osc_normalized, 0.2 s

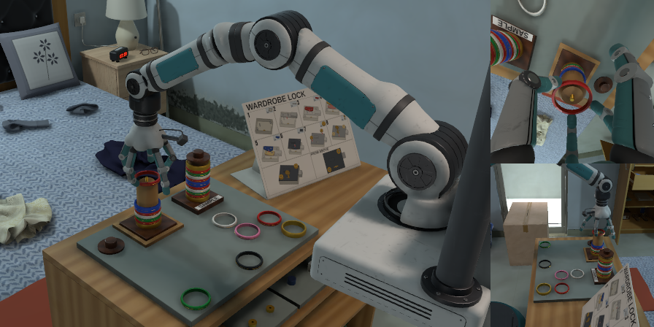R 749 3 181, 0 0 -100, 57 82 0, 66, tips 0 -40 146, 89 -29 145, 24 33 147, -25 33 146, -89 -29 145. Base. Camera -166 942 908, 49 -74 -47, -82 -57 5

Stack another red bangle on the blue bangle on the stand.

[0.005, -0.001, -0.121, 0.000, 0.000, 0.000, 0.36, 0.000, 0.000, 0.000, 0.000, 0.000, 0.000, 0.000, 0.000, 0.000, 0.000, 0.000, 0.000, 0.000, 0.000, 0.000, 0.000, 0.000, 0.000]
